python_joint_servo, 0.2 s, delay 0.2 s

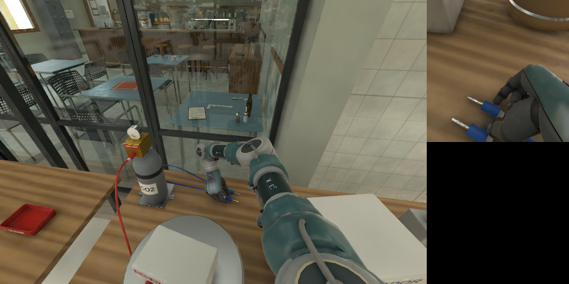R joints 72 47 -108 41 -66 100 58, 431 -450 16, -35 -34 -87, -55 83 -10, 12, tips 15 28 124, 15 66 125, 6 44 74, -10 40 66, -21 39 60. Torso joints 730. Base. Head -44 36. Camera 117 -66 667, 58 -56 -59, -70 -72 0
arm.servo_j([1.252, 0.824, -1.884, 0.723, -1.150, 1.745, 1.013])
arm.gripper.move(0.012)
arm.move_thumb(0.015, 0.028, 0.124)
arm.move_index(0.015, 0.066, 0.125)
arm.move_middle(0.006, 0.044, 0.074)
arm.move_ring(-0.010, 0.040, 0.066)
arm.move_little(-0.021, 0.039, 0.060)
torso.move(0.730)
base.move(0.000, 0.000, 0.000)
head.move(-0.770, 0.623)

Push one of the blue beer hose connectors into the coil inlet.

arm.servo_j([1.246, 0.815, -1.885, 0.709, -1.152, 1.745, 0.999])
arm.gripper.move(0.001)
arm.move_thumb(0.015, 0.036, 0.124)
arm.move_index(0.015, 0.058, 0.125)
arm.move_middle(0.006, 0.043, 0.074)
arm.move_little(-0.021, 0.039, 0.059)
